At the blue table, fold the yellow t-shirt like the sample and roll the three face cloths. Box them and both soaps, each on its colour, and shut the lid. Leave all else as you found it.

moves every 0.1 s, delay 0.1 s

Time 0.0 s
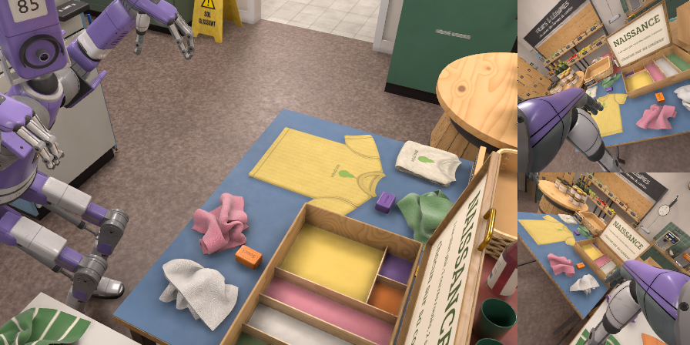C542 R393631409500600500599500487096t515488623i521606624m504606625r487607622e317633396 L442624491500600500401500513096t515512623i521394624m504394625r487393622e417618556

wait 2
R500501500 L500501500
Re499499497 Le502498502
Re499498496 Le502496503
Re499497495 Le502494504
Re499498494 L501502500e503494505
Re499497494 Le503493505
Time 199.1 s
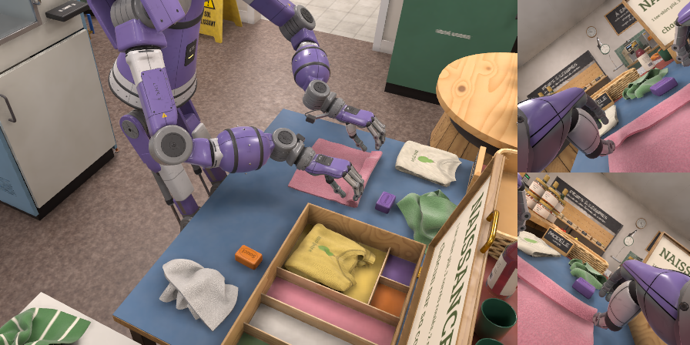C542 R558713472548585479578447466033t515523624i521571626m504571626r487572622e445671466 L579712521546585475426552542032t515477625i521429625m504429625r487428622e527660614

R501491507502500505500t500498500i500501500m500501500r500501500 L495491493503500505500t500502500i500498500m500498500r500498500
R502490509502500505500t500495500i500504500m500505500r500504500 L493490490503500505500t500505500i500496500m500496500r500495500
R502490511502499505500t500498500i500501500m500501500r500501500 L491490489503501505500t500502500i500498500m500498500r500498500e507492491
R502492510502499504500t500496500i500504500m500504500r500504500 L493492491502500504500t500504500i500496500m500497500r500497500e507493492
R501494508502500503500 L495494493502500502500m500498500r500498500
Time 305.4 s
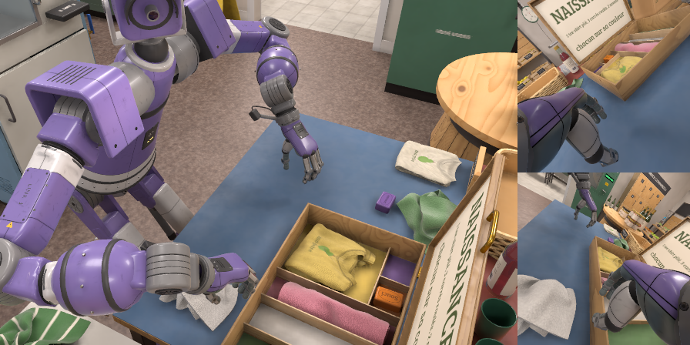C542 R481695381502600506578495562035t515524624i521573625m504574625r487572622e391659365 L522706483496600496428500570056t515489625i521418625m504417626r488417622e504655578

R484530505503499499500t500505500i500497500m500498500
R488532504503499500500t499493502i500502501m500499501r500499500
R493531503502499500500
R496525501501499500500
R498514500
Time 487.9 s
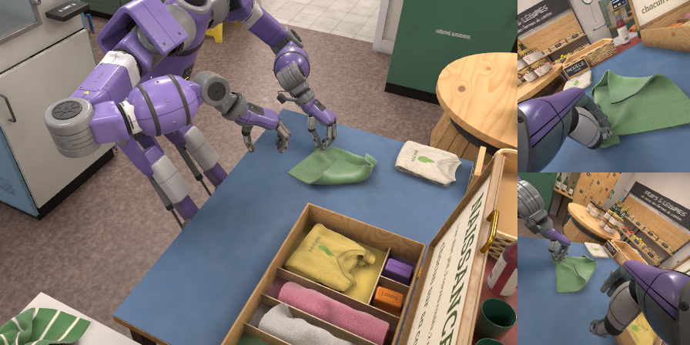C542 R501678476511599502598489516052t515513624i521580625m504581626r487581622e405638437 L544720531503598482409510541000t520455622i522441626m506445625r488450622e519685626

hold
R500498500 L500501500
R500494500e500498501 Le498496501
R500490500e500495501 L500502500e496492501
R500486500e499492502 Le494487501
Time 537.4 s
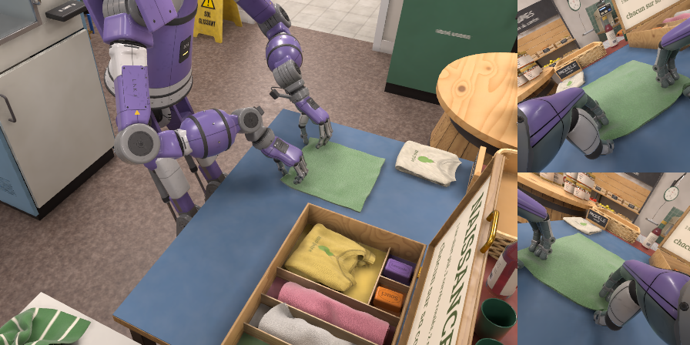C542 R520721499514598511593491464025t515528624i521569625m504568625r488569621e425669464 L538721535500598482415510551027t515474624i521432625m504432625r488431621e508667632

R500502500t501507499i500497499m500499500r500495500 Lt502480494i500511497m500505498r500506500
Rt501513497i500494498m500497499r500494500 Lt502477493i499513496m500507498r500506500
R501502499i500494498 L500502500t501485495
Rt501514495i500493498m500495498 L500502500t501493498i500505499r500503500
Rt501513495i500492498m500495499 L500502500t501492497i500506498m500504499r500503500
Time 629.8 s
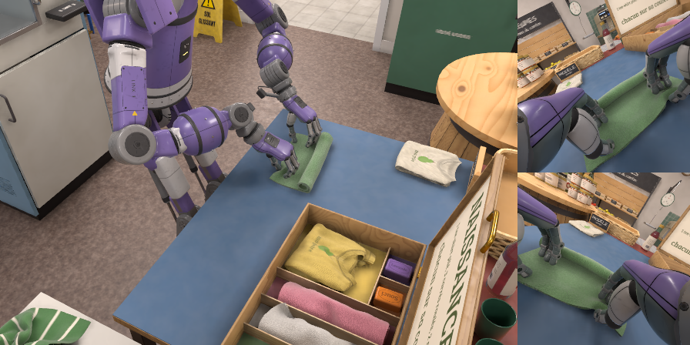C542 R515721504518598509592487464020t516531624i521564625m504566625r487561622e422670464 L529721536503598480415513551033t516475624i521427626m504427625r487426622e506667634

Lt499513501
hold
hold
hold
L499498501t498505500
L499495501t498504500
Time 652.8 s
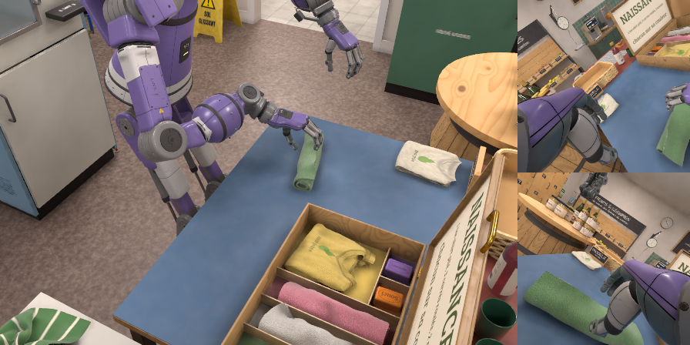C542 R530709518545589489586454478046t515518624i521577625m504580625r487582622e436674472 L555668555507600493426510567052t515487625i521420625m504419625r488419622e520638648

R496508504496501489500r500499500 L497489503498502497500
R497506504497500492500 L497492502498501498500
L499496501499501499500
R500501500500500498500
hold
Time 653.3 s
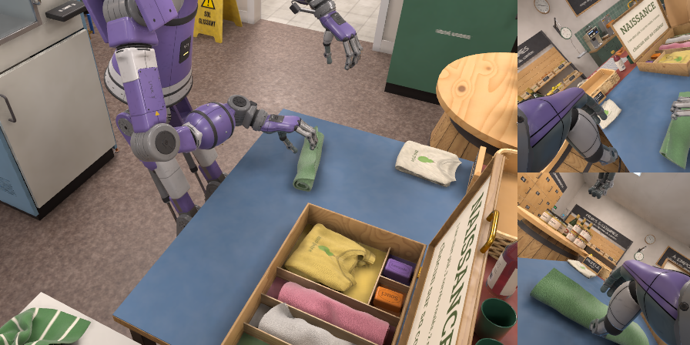C542 R529712519557581485578441480051t515514625i521580625m504580625r487581622e433676474 L554664556510599490429514569052t515487625i521420625m504419625r488419622e519636650

R500500500500500500500 L500500500
R500500500
Rt500501500r500499500
R501504499500500502500i500499500m500499500
R501509499501500503500i500498500m500498500r500498500e504498499
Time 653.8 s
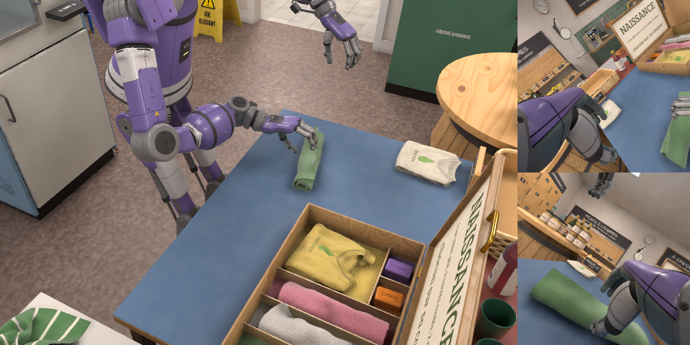C542 R530712519557581485578441480051t515514625i521580625m504580625r487580622e433676475 L554663556510599490429514569052t515487625i521420625m504419625r488419622e519636650

R502510500501500503500t500505500i500497500
R502508500501500503500t500501500i500499500
R503506500501500505500
R503504499501500505500t500498500i500501500r500501500
R504503499502500506500
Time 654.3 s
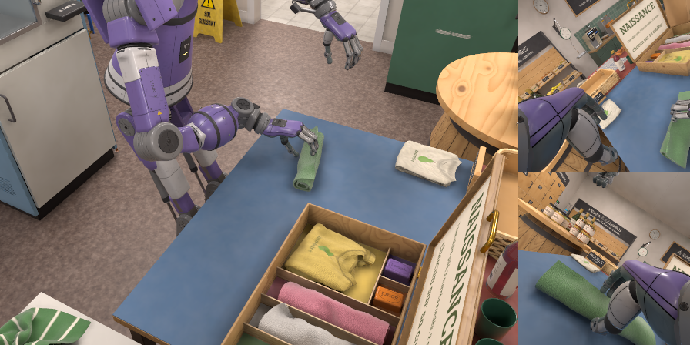C542 R531716519552585486582447479047t515516625i521578625m504578625r487579622e435676475 L554664556510599490429514569052t515487625i521420625m504419625r488419622e519636650

R504502499502500506500
R505501499502500506500
R504502499502500506500
R504502499502500507500
R504502498502500508500r500499500
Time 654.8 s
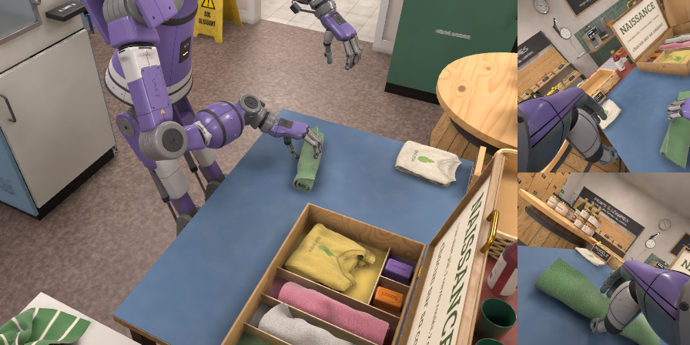C542 R532718518542590489587456477048t515515625i521578625m504578625r487580622e438675474 L554664556510599490429514569052t515487625i521420625m504419625r488419622e519636650

R505501498502500508500
R504502499502500507500
R502501499501500505500
hold
R500500500
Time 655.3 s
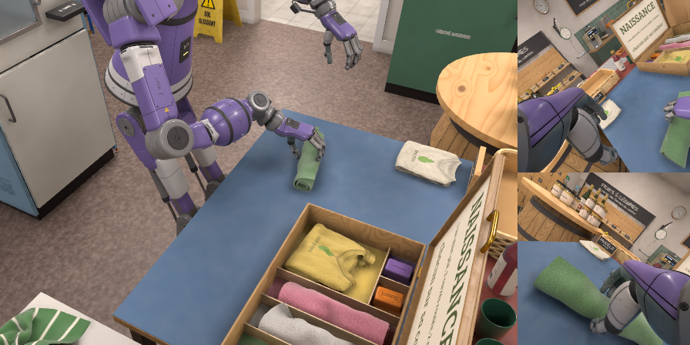C542 R534719518531595491592467476048t515515625i521578625m504578625r487579622e442673474 L554664556510599490429514569052t515487625i521420625m504419625r488419622e519636650

hold
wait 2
R502500500501500503500t500501500i500499500m500499500r500499500
R503501499502500506500t500502500i500498500m500498500r500498500
R504501499502500507500t500510499i500495500m500498500r500494500
R503501499502500507500t501519497i499490499m500495499
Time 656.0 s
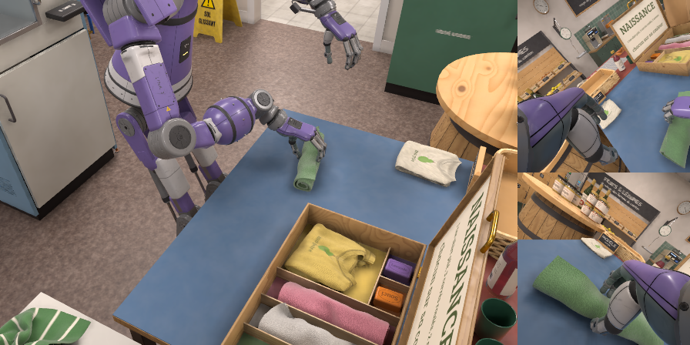C542 R534719518526596493593473476046t515516625i521577625m504577625r487577622e444673474 L554663556510599490429514569052t515487625i521420625m504419625r488419622e519636650

R503501499502500507500t502528493i499484497m500491498r500495500e511494498
R503501499502500507500t502518495i500488498r500495500
R503501499502500507500t500505499i500494499m500495500r500494500
R502502500502500506500t500499501i500497500m500496500r500494500
R502502500501500506500t499496502i500499500m500499501r500498500
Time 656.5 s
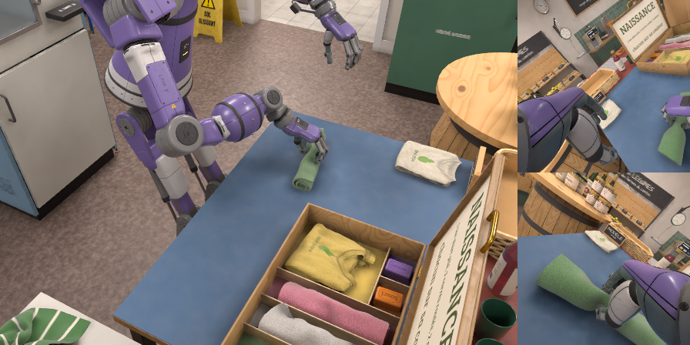C542 R535720518515599496596485475015t516537621i521566624m504569624r487568622e449670473 L554664556510599490429514569052t515487625i521420625m504419625r488419622e519636650

R501502500501500506500t499492503i500502501m500501501r500502500
R501502499501500505500t499489502i500505501m500502501r500504499 L500500500
R501502499501500504500i500503501m500500501r500502499
hold
R500502500t500499500
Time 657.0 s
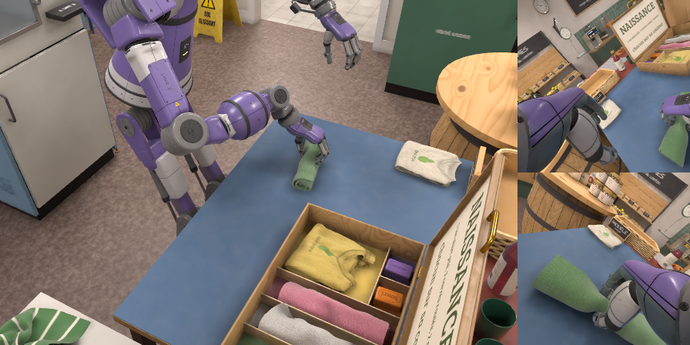C542 R536720517506600498597493475029t515524624i521569625m504568625r487570621e452669474 L554664556510599490429514569052t515487625i521420625m504419625r488419622e519636650

Rm500501500
Rt500504500i500498500m500499500r500496500
Rt501515497i500491498m500496499r500493500
Rt502525492i500485496m500492498
Rt502524492i500485496m500492498r500495500
R499502500m500493498r500496500
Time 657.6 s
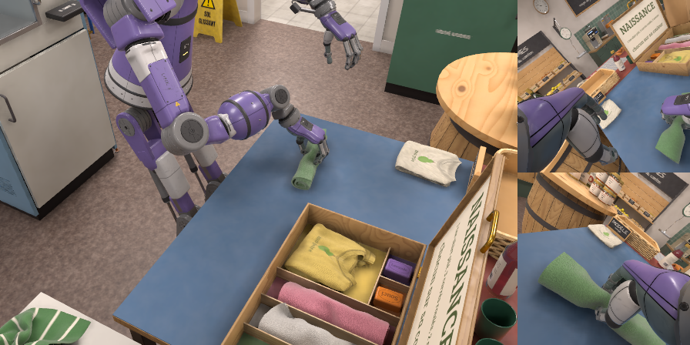C542 R536720517506600498597493475011t516538621i521563625m504564624r487563621e452669474 L554664556510599490429514569052t515487625i521420625m504419625r488419622e519636650

Rt501513496i499489497
Rt501516494i499486496m500492498r500497500
R499503500500500501500t501514495i499487496r500497500
Rt502520491i499484494m501490497r500497500
Rt502520492r500497500
Rt502518493i500485495m501491497
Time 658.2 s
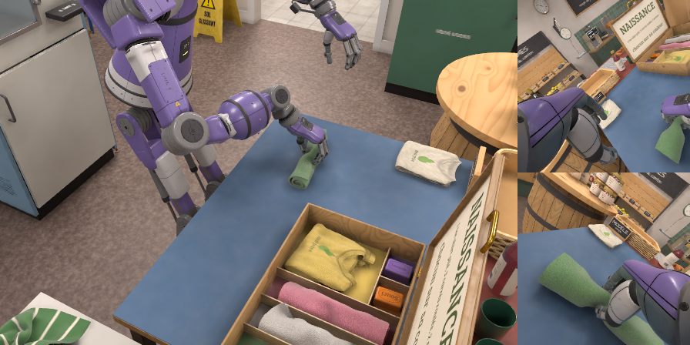C542 R536720518506600498597494475010t516538622i520562625m504563625r487559622e452669474 L554664556510599490429514569052t515487625i521420625m504419625r488419622e519636650

Rt503528486i500479492m500488496
R498503500t503529485r500498499
Rt503528486r500497499
Rt502526488
Rt502524489i498481493
Rt502521491i498483494m501489496r501498500
Rt501518493i499484495m501490497
Rt501517494i500485495m501491497r500498500
Rt501513495i500488496m501492497r500498499
R499501500t500511497i499489497m501493498r500497499
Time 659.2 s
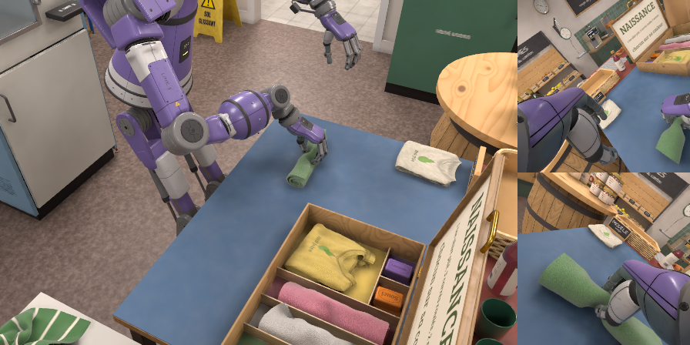C542 R536720518506600498597494475010t516538623i521562626m504562626r487557622e452669474 L554663556510599490429514569052t515487625i521420625m504419625r488419622e519636650

R499499500t500508498i499491497
R499496500m500494498
R499494500t500508498i500492498
R500492500t500506498i500493498
R501490499501500500500t499505499i500494499m500496499
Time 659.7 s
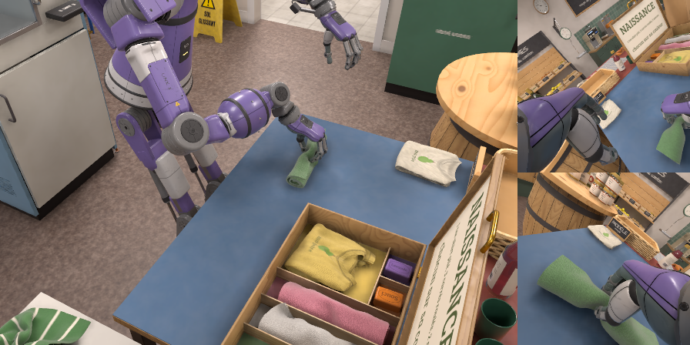C542 R535718518505600498597494475011t516535624i521561626m504561626r487555622e452669474 L554663556510599490429514569052t515487625i521420625m504419625r488419622e519636650

R501489499501499501500t499504499i500495499
R501488499t499503499i500496499m500497499
R501487499500498501500t499503499r500499500e505493494
R501486498t499502500i500497499e505492493
R502485497500498501500
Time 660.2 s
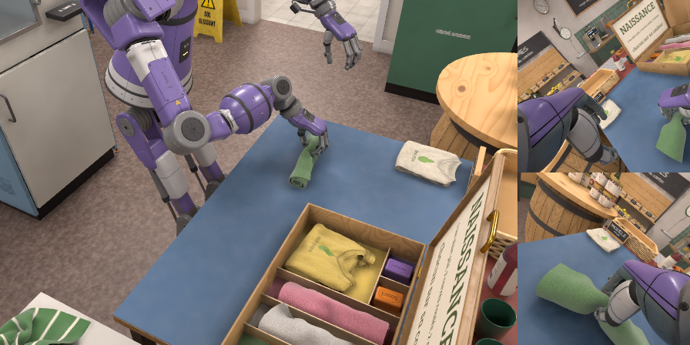C542 R536711517504600499597496477013t516533624i521561626m503560626r487554622e454666471 L554664556510599490429514569052t515487625i521420625m504419625r488419622e519636650

R502486497500498501500
R501491498t499503499
Rr500499500
hold
R500500500
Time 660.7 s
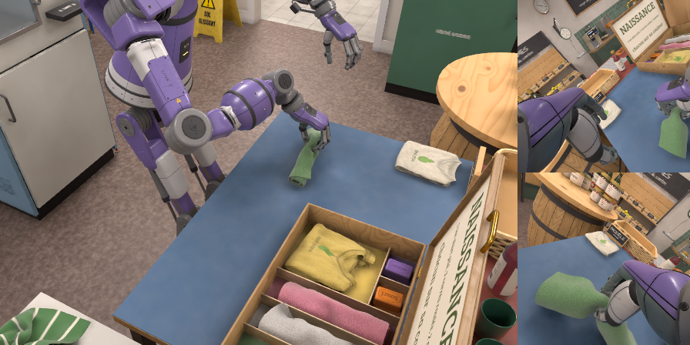C542 R536707516503600499598497479013t516532625i521560626m503560625r487554622e455664470 L554663556510599490429514569052t515487625i521420625m504419625r488419622e519636650

hold
hold
hold
R500500500i500498500
Rt499503500
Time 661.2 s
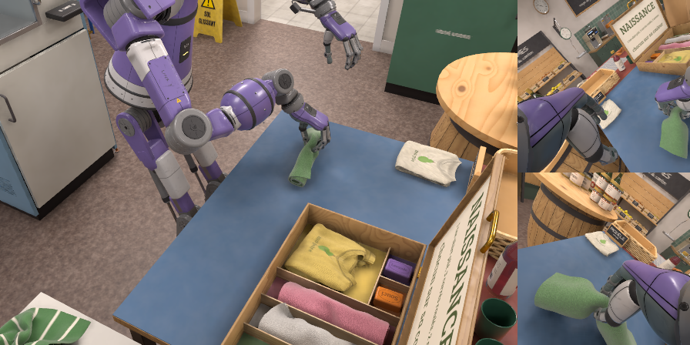C542 R536707516503600499598496479013t516532625i521560626m503559625r487553622e455664470 L554663556510599490429514569052t515487625i521420625m504419625r488419622e519636650

hold
Ri500498499
Ri500497499r500499500
hold
hold
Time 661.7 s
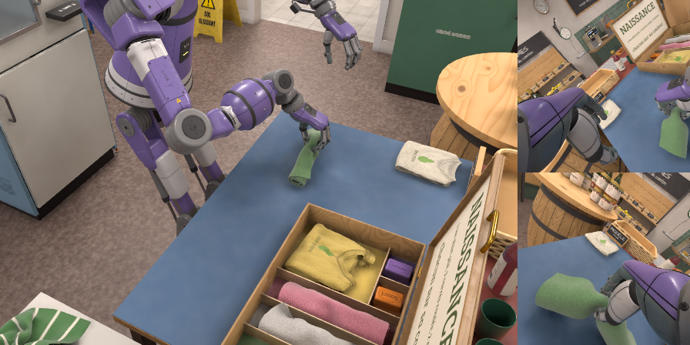C542 R536707516503600499598496479013t516531625i521560626m503559625r487553622e455664470 L554663556510599490429514569052t515487625i521420625m504419625r488419622e519636650

hold
hold
R501495498500499500500
R502490496500498500500
R504484494500496500500
